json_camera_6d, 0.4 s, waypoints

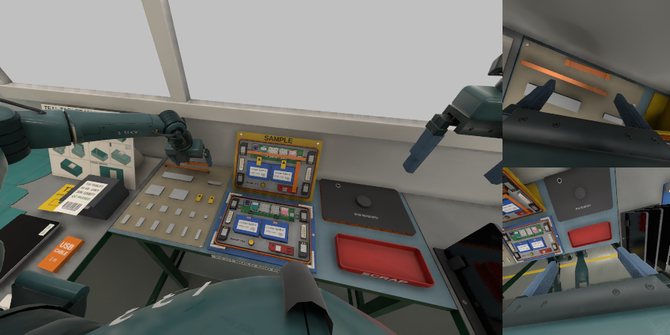R 324 3 297, 0 73 69, 98 14 -15, 110. L -212 -17 685, 2 47 88, 100 4 -4, 110. Base. Head 12 43. Camera 1265, 0 -73 -69
{"right": {"position": [0.324, 0.003, 0.297], "rotation": [0.208, -0.673, 0.710, 0.978, 0.143, -0.151], "gripper": 0.110}, "left": {"position": [-0.212, -0.017, 0.685], "rotation": [0.049, -0.882, 0.469, 0.999, 0.036, -0.036], "gripper": 0.110}, "base": [0.000, 0.000, 0.000], "head": [0.209, 0.758]}

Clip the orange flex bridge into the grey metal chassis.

{"right": {"position": [0.324, 0.003, 0.297], "rotation": [0.208, -0.673, 0.710, 0.978, 0.143, -0.151], "gripper": 0.110}, "left": {"position": [-0.213, -0.031, 0.726], "rotation": [0.147, -0.889, 0.433, 0.988, 0.106, -0.116], "gripper": 0.110}, "base": [0.000, 0.000, 0.000], "head": [0.209, 0.758]}
